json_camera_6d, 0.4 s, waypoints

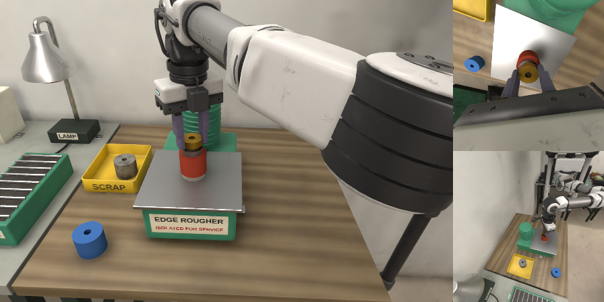R -66 -23 568, -2 83 55, 87 -26 42, 36. Base. Camera 480, 2 -83 -55
{"arm": {"position": [-0.066, -0.023, 0.568], "rotation": [-0.498, -0.485, 0.718, 0.867, -0.263, 0.424], "gripper": 0.036}, "base": [0.000, 0.000, 0.000]}

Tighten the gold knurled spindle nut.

{"arm": {"position": [-0.066, -0.023, 0.568], "rotation": [0.404, -0.498, 0.767, 0.914, 0.235, -0.330], "gripper": 0.027}, "base": [0.000, 0.000, 0.000]}
